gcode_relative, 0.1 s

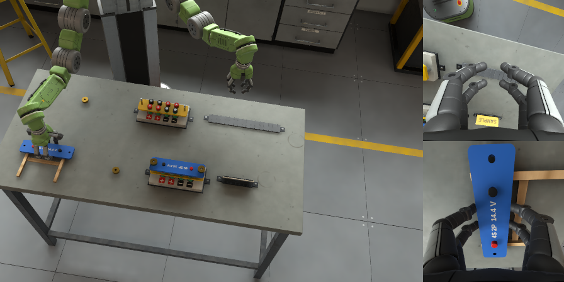R 559 -471 21, 0 0 -100, 91 -42 0, 52, tips 18 -34 146, 18 34 146, -18 34 146, -18 -34 146. L 541 363 155, 0 1 -100, 23 97 1, 22, tips 18 19 146, 18 -19 146, -18 -19 147, -18 19 146. Base. Camera 1589 -177 1548, -49 21 -84, 29 95 6

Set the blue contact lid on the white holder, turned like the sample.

T1 G91 G1 X0.1 Y-0.1 Z5.8 A0.0 B0.0 C0.0 S37.8
